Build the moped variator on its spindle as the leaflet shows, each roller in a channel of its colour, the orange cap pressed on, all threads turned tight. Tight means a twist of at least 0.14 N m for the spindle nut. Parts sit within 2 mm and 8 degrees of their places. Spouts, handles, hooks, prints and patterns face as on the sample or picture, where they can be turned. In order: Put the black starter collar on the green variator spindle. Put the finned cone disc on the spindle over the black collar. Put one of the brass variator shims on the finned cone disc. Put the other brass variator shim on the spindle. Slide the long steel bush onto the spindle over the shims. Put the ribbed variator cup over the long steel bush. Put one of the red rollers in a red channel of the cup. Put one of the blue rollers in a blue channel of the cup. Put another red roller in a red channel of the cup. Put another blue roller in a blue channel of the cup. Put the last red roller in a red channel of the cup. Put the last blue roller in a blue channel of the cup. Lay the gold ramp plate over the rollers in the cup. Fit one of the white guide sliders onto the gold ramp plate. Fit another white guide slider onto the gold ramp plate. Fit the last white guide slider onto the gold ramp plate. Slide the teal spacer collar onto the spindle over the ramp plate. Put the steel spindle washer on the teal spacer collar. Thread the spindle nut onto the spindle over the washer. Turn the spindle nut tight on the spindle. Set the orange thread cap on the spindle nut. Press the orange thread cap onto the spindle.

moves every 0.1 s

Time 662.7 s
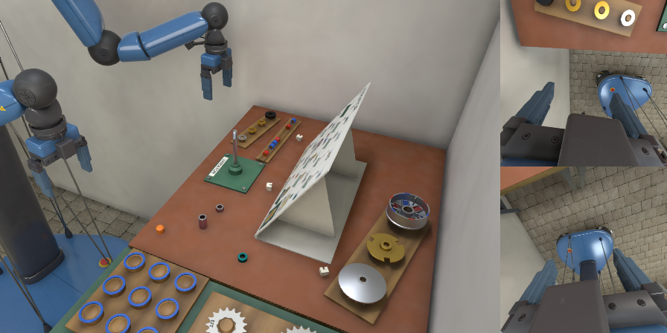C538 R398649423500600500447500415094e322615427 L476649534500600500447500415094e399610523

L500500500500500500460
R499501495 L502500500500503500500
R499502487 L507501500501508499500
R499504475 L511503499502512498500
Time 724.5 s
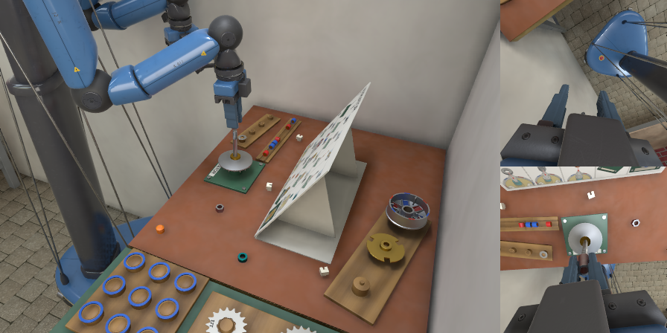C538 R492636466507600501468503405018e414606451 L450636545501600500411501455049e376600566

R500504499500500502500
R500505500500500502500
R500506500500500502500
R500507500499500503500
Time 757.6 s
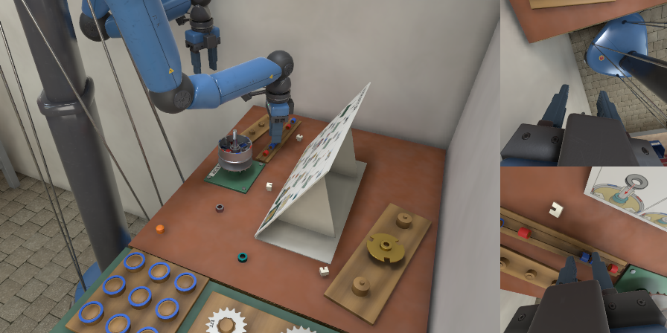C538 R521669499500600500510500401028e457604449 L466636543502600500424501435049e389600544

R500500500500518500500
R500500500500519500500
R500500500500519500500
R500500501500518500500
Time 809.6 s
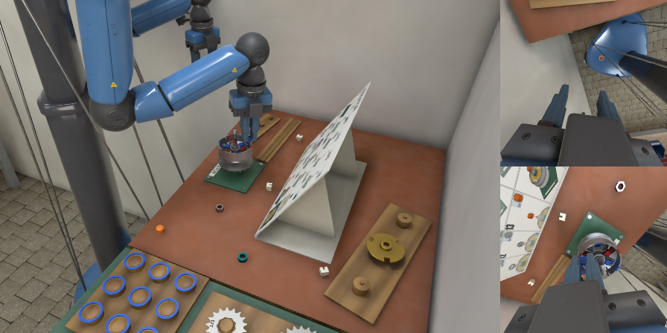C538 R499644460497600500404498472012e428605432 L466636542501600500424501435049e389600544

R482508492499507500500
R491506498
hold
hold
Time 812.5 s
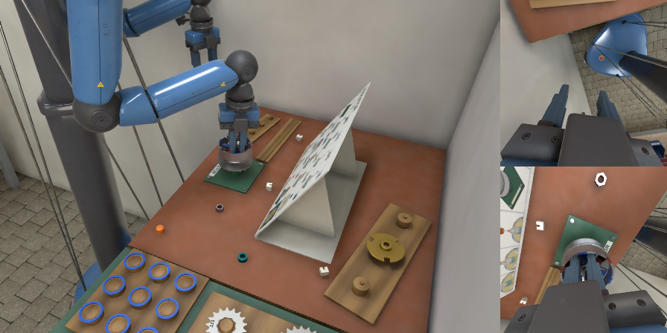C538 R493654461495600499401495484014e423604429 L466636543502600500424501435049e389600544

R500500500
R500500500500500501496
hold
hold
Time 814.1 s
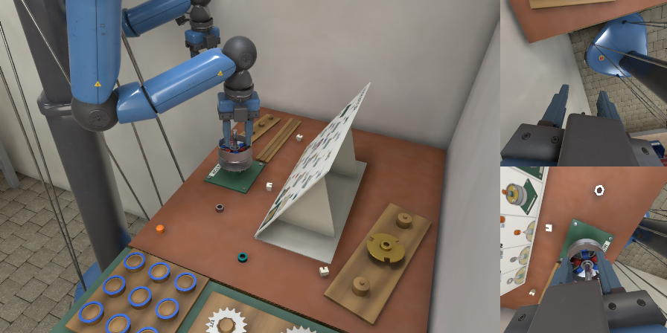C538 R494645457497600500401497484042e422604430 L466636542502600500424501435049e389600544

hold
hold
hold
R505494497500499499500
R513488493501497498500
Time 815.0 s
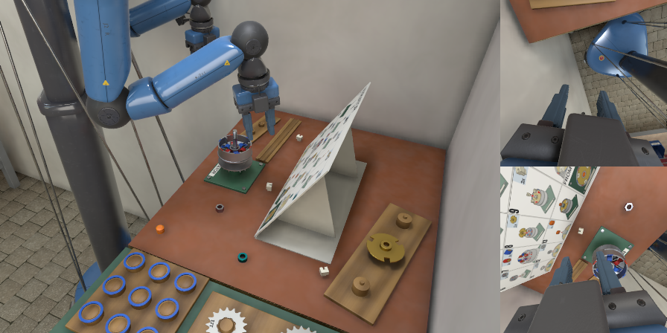C538 R510631449515599503405515473042e428605435 L466636543502600500424501435049e389600544

R539468479498493487500
R538468479497493487500
R538468478496493489500
R538468478495493490500
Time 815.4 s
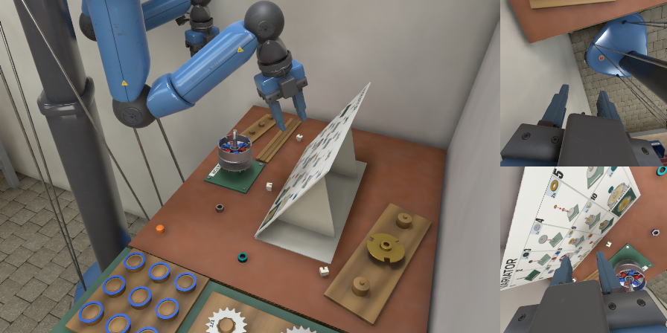C538 R527617439532595501413530462042e440606437 L466636543502600500424501435049e389600544

R538470477494493490500
R538472476494494491500
R539476473494494494500
R539481470493493496500
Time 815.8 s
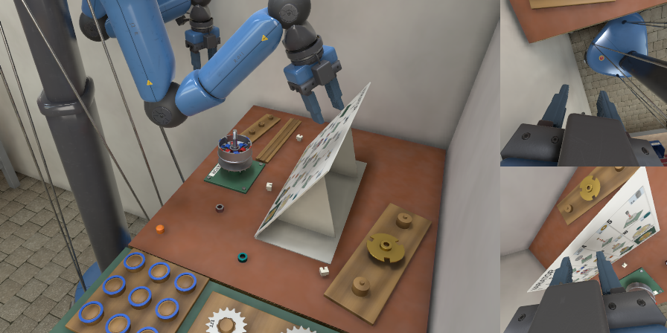C538 R544605427542591497421535450042e457605436 L466636543502600500424501435049e389600544

R538490468493493500500
R536498466494494504500
R533508465495494509500
R530518467497493512500
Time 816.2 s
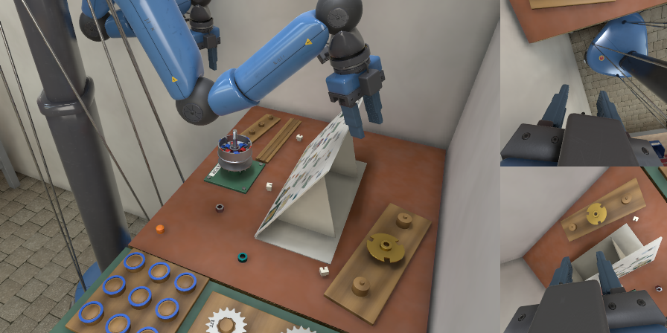C538 R560606412534594493424523439042e475600431 L466636543502600500424501435049e389600544

R524526472499492514500
R517531478500493516500
R510532484502494517500
R506533489503494516500
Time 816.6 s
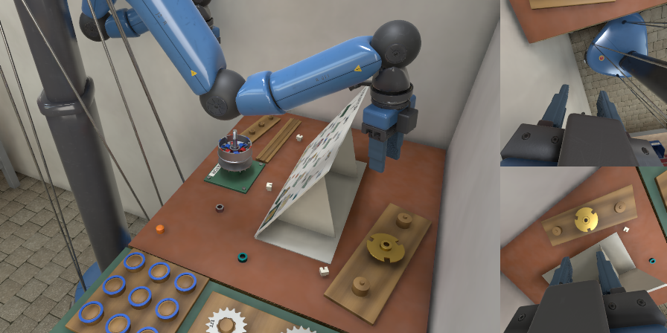C538 R567619403511599498428506431042e488593425 L466636542502600500424501435049e389600544

R505532492503495514500
R505533492503495511500
R507538490502494506500
R510544487501493502500
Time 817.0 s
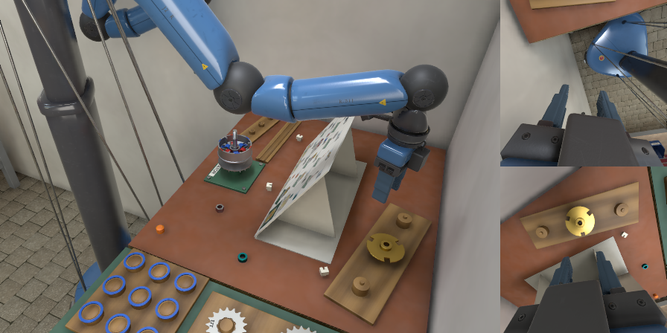C538 R570636398496600502434499425042e495587421 L466636543502600500424501435049e389600544

R511546486500493500500
R510544487500493499500
R508533491500495499500
R506520494500497499500
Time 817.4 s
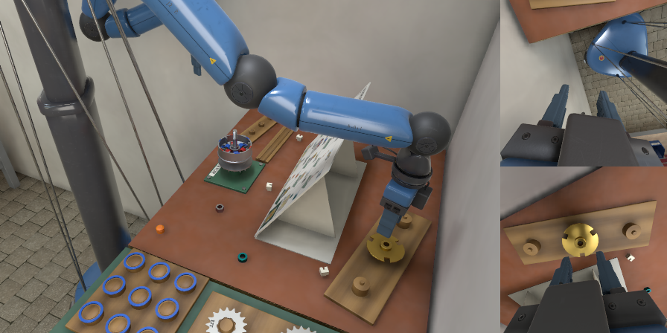C538 R574653393496600503441499420042e501582418 L466636542502600500424501435049e389600544

R503509497
hold
R499500501500500499500
hold
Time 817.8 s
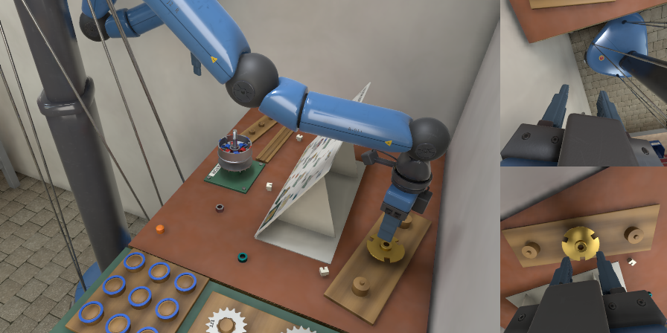C538 R574654393497600503441500419042e501582417 L466636543501600500424501435049e389600544

R500500500
R501501500
R502509500
R502517501499500499500
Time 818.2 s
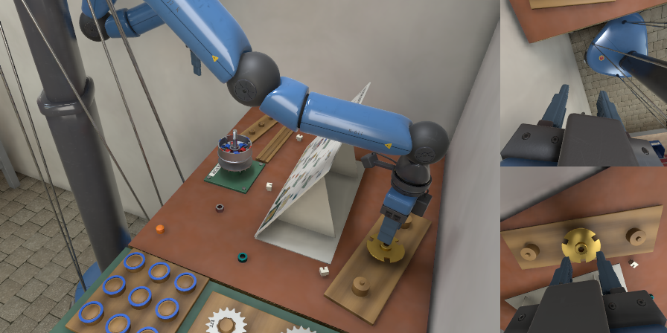C538 R575657393497600502441500419042e502581417 L466636542502600500424501435049e389600544

R502521502
R503522502
R502518501
R500513501
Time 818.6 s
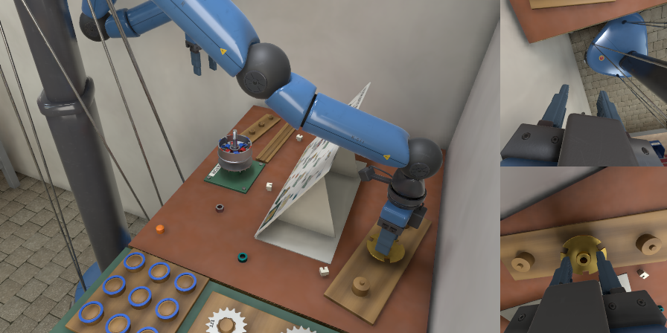C538 R575666394497600502441500419042e506576416 L466636543502600500424501435049e389600544

R500507500
hold
hold
hold
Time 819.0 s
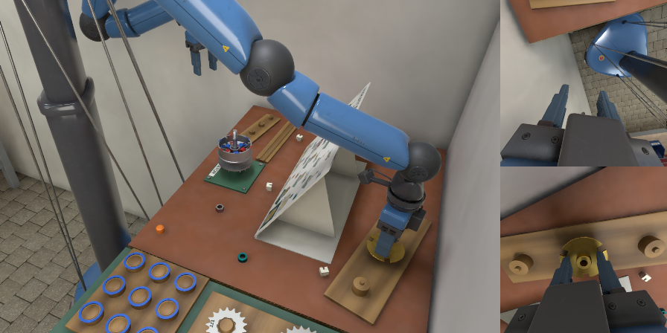C538 R575667394498600502441500419042e508575416 L466636542501600500424501435049e389600544

R499500500500500500460
R500500500500500500460
R500500500500500500460
hold
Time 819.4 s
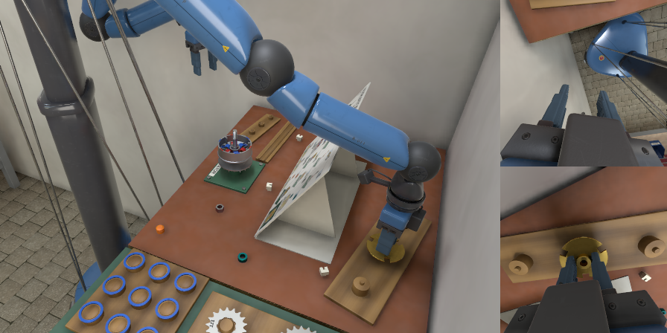C538 R575667394498600502441500419025e508575416 L466636542501600500424501435049e389600544

R499499501500500500473
hold
R500499500
hold
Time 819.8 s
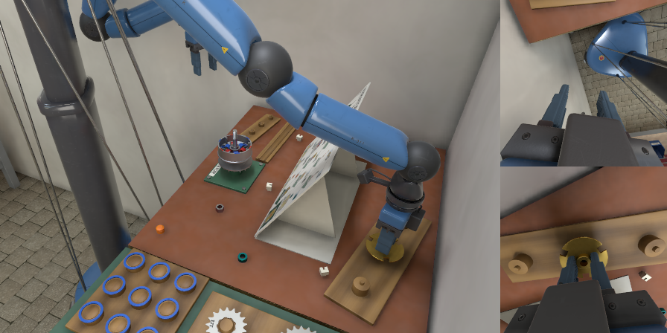C538 R575667394498600502441500419025e507576416 L466636542501600500424501435049e389600544

hold
hold
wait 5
R500491500
R500481500
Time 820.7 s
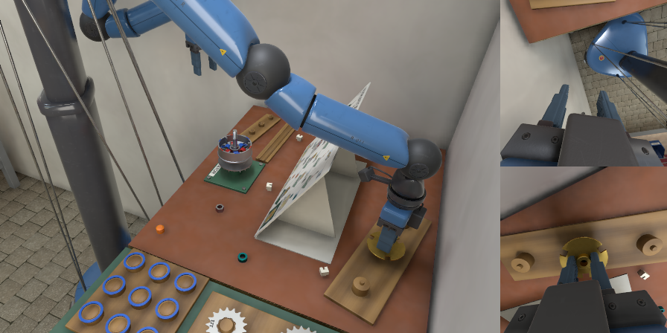C538 R575664394498600502441500419025e506577416 L466636542501600500424501435049e389600544

R499471503
R498462507
R497455512500501500500
R496451517500502500500
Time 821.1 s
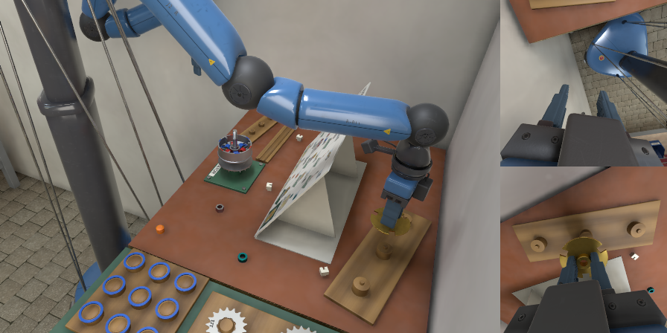C538 R575647398499600501440500420025e500584420 L466636542501600500424501435049e389600544

R496449519501502500500
R497449520501502500500
R497452518500502498500
R498455517499501496500
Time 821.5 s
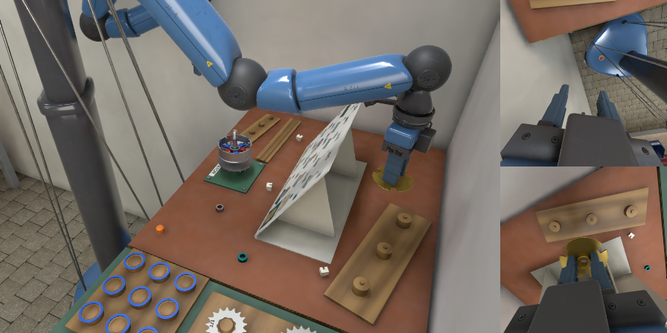C538 R573625406502600501438502421025e497587423 L466636543501600500424501435049e389600544

R499459515498501490500
R498462515498502484500
R494463517498502482500
R488464520498502482500
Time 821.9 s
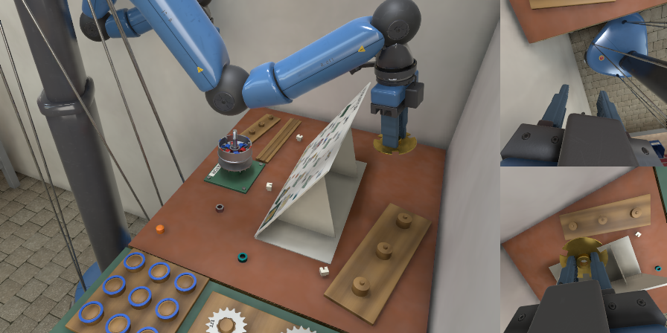C538 R571608413525597497438514423025e491592427 L466636542501600500424501435049e389600544

R476471523499502484500
R466480526500501486500
R460492528502501490500
R457503529503501495500
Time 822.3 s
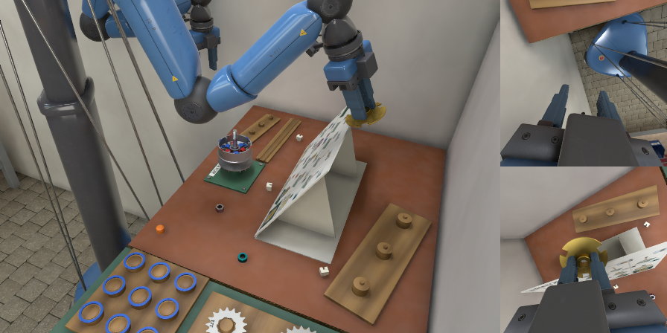C538 R556602425543590497440526425025e474601433 L466636543501600500424501435049e389600544

R456513529504501500500
R457519528504501503500
R458523528505501505500
R457525528505501507500
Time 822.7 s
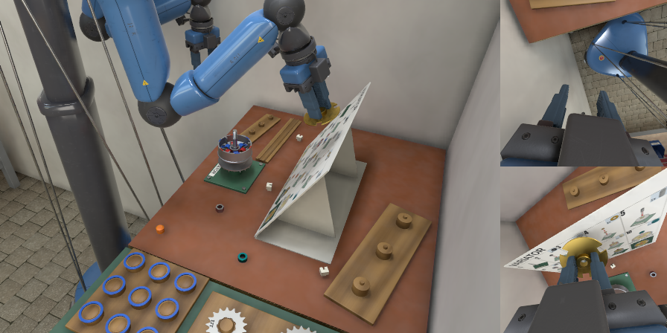C538 R537610438538592503437528427025e454606437 L466636543501600500424501435049e389600544

R458525527504501507500
R458525527504501507500
R457525528504501509500
R457525527503500510500
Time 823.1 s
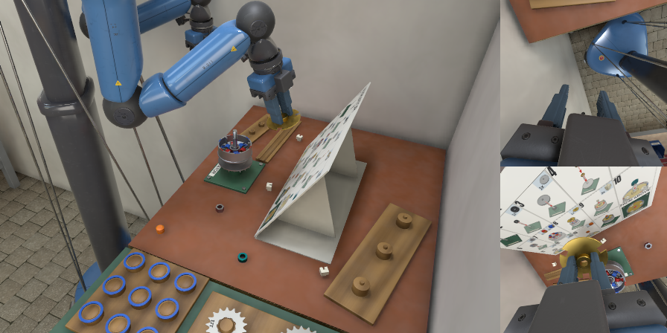C538 R518622450527596507433524430025e436606437 L466636543501600500424501435049e389600544

R457525527502501511500
R457525527501501512500
R458524526499501513500
R460523524498501512500
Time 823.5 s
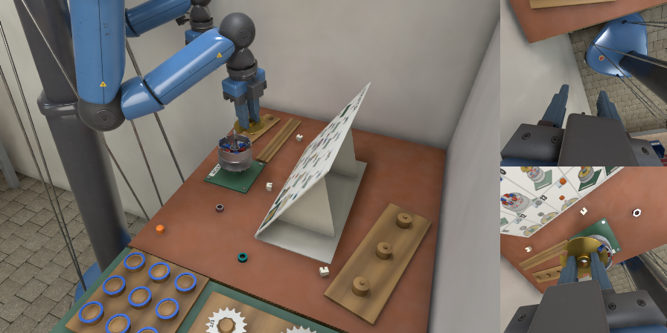C538 R499633462510599506428511431025e425605431 L466636542501600500424501435049e389600544

R469518518498501508500
R480511512499501505500
R491505506
hold
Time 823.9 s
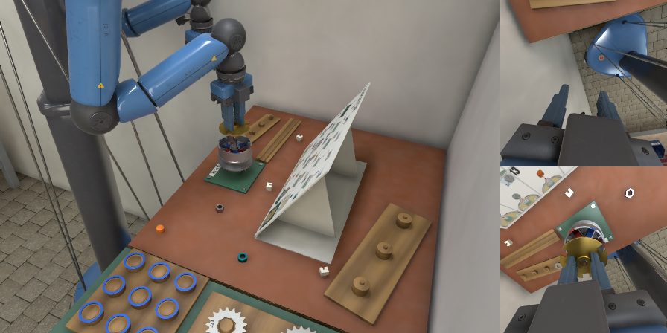C538 R491637466504600505427506432025e423604427 L466636542502600500424501435049e389600544

R500500500
hold
hold
R500500501500500501500
R501501501
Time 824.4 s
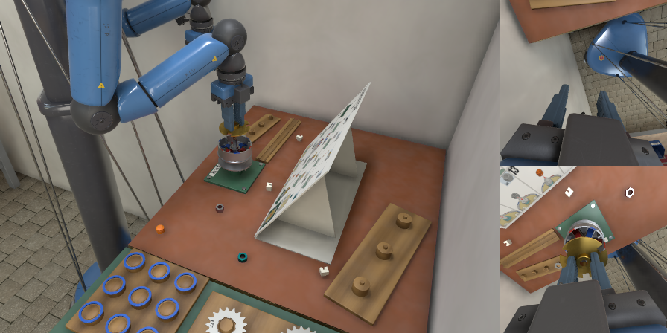C538 R492637466503600505427505432025e423604427 L466636542502600500424501435049e389600544

R501503501499500502500
R500505500499500503500
R500507500499500502500
R500508500499500502500
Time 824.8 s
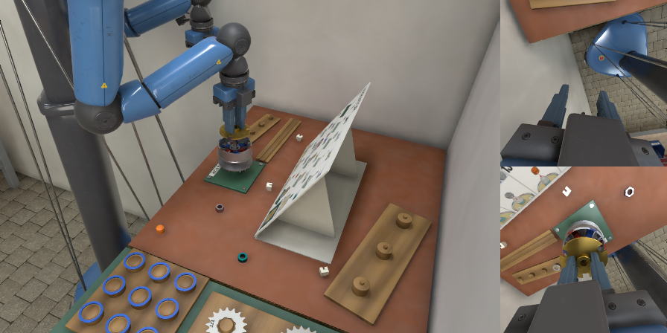C538 R492640466500600503427502432025e424604428 L466636543501600500424501435049e389600544

R500514500
R500520500
R499520500
R500516500
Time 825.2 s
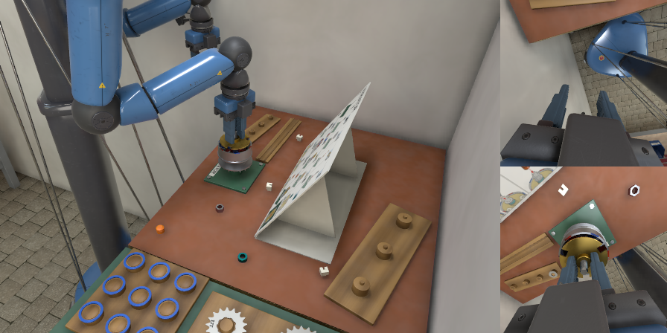C538 R492648466499600503427501432025e423604427 L466636542501600500424501435049e389600544

R500512500
R499507500
R499503500
hold
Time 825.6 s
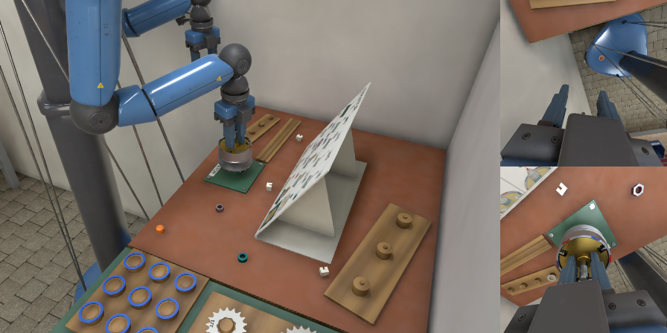C538 R492651466499600503427501432025e423604427 L466636543502600500424501435049e389600544

hold
R500500500500500500513
hold
hold
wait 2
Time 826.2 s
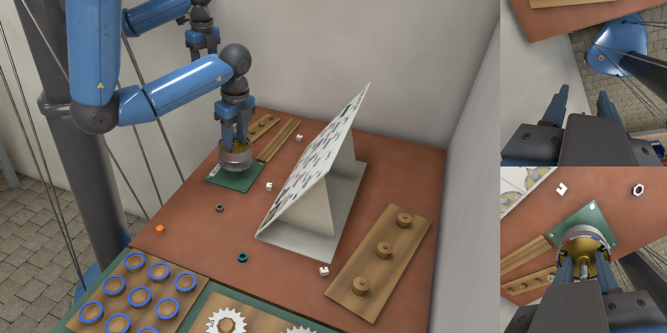C538 R492651466499600503427501432038e423604427 L466636543501600500424501435049e389600544

hold
R500495500500500499500
R500486500501500498500
R501475498502499498500
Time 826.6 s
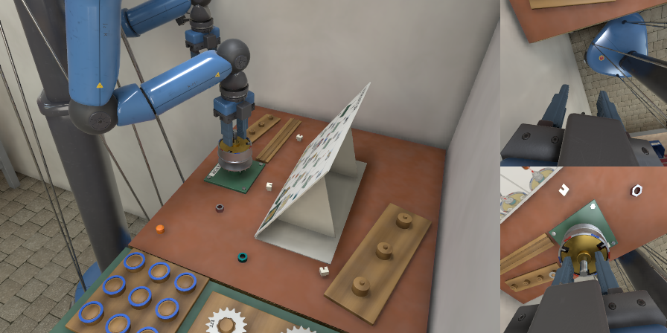C538 R492647466500600504427503432038e422604427 L466636543501600500424501435049e389600544

R503463495502497496500
R507464486502492496496
R510480473501486498500
R512493465500483498500
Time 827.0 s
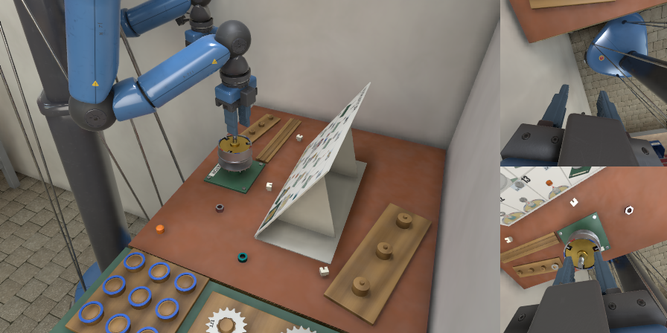C538 R495635458504600507439508421034e421604430 L466636543502600500424501435049e389600544

R513498463499482497496
R513498463499481496500
R513498464498481496496
R513498464497482496500
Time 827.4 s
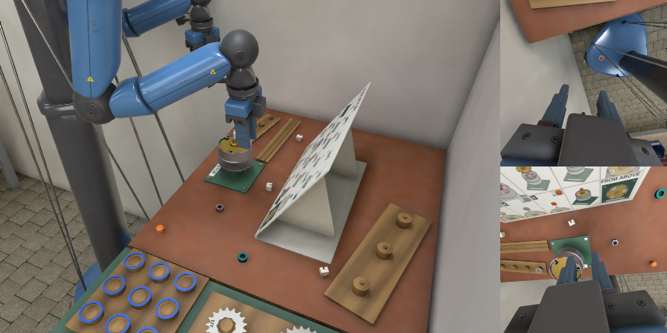C538 R501634442508599508464510407027e421604437 L466636542502600500424501435049e389600544

R514499463497482495497
R514499463496481495500
R514499463495481496500
R514498463495482497500
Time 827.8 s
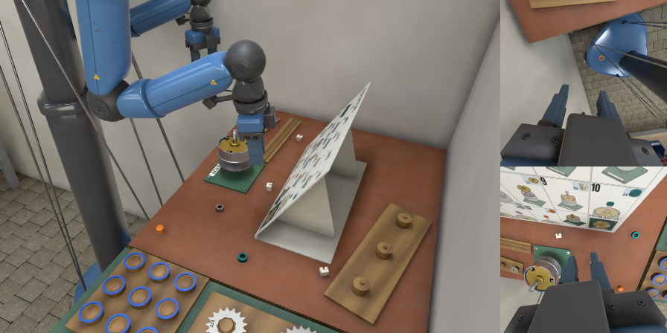C538 R507633425513599505492506401024e426605441 L466636543502600500424501435049e389600544

R513498463495482497500
R513499463495482497500
R513499462495482498500
R513498462495482499500
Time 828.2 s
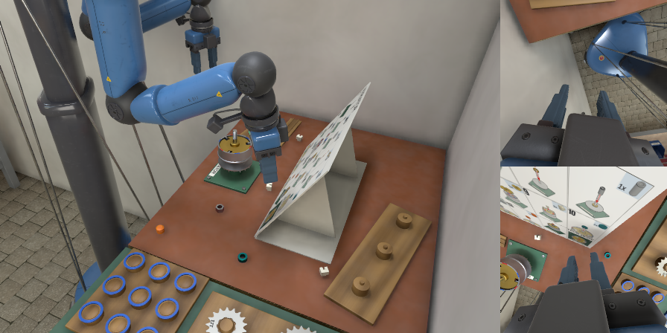C538 R512633409515599503520500402024e436606440 L466636543502600500424501435049e389600544

R513498463495482499500
R513498463495481500500
R513498463495481500500
R513498463495482500500
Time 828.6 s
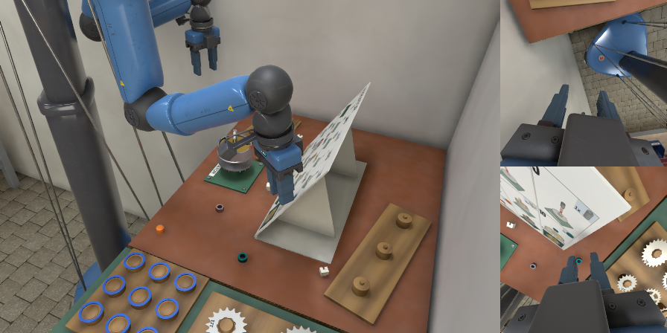C538 R518632392515599501547493412024e447606434 L466636542502600500424501435049e389600544

R513498463495482500500
R512498465496482501500
R512500467497482502500
R512503471499481503500
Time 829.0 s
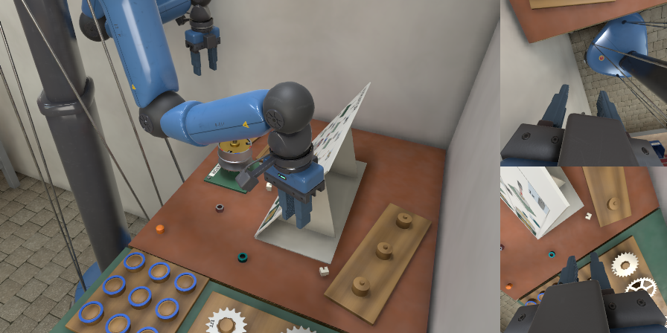C538 R523632377513599500570491429024e457604425 L466636542502600500424501435049e389600544

R511506477500481503500
R511510484501482504500
R510513490503483505500
R510516496504483505500
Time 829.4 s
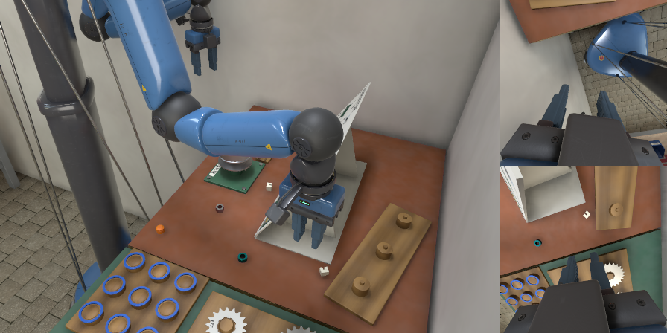C538 R528637370505600506587499451024e466601417 L466636542502600500424501435049e389600544

R510520500504483505500
R510524505503483503500
R511529510502482500500
R513532513501482499500
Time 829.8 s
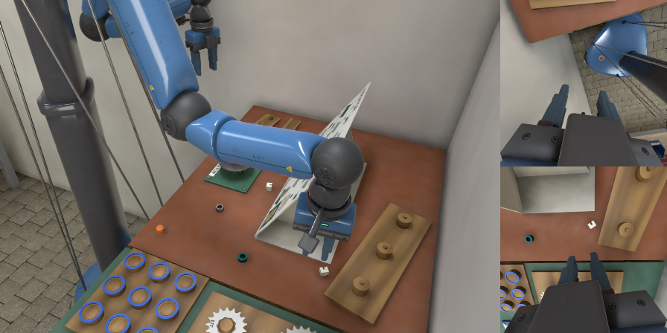C538 R533649373499599511597504477024e470599415 L466636542501600500424501435049e389600544

R513533514500482498500
R513533514500481498500
R512534515501481498500
R511529512501484498500
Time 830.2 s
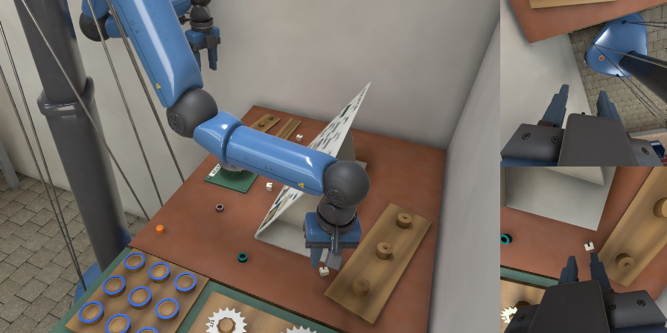C538 R539664379498599512600502505024e473598416 L466636543502600500424501435049e389600544

R509522509500488498500
R506514506500492498500
hold
hold
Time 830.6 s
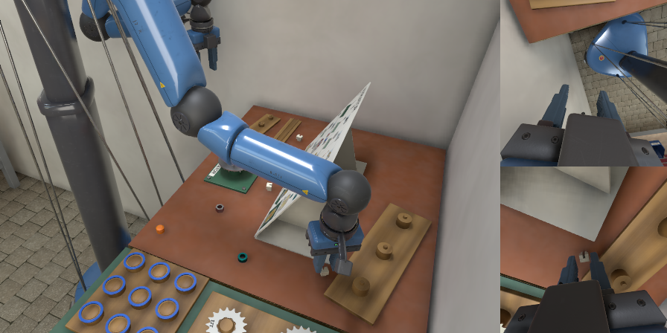C538 R541669381498599512599500515024e475598417 L466636542501600500424501435049e389600544

hold
hold
R500504500
R501509500
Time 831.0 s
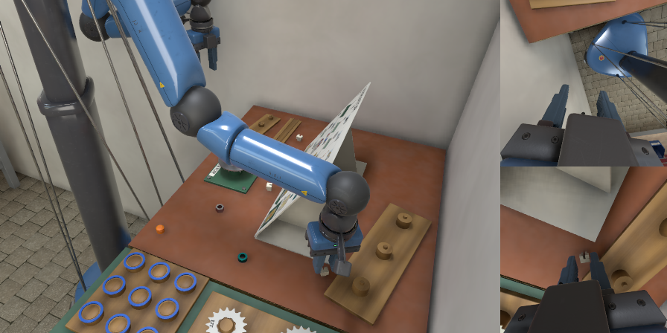C538 R541670381498599512599500515024e475598417 L466636543502600500424501435049e389600544

R501510500
R500509500
R500505501
hold
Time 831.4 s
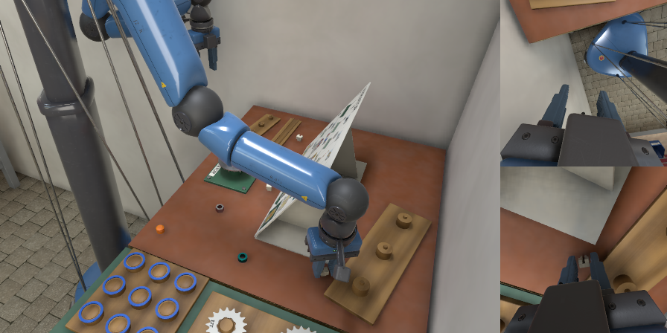C538 R541674382498599512599500515024e476597416 L466636542501600500424501435049e389600544

hold
R500500500500500500476
hold
hold
hold
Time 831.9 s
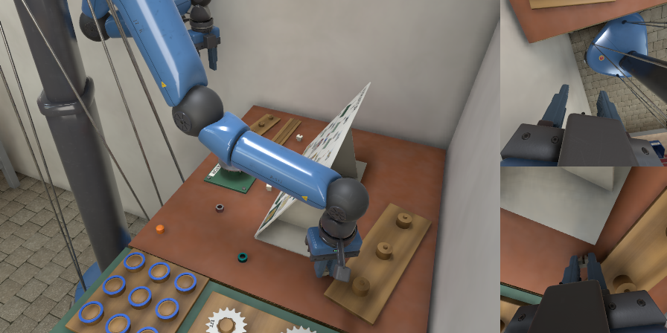C538 R541674382498599512599500515016e476597416 L466636542501600500424501435049e389600544

hold
hold
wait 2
R500491499
R499482499
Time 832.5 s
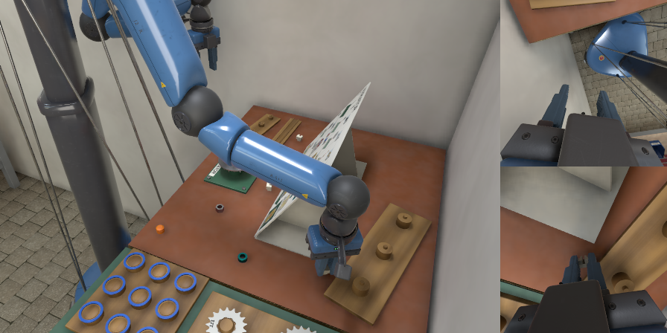C538 R541671381499599512599500515016e476597416 L466636542501600500424501435049e389600544

R496472496500503500500
R494463492500507501500
R492456488499510501500
R489453485499512501500
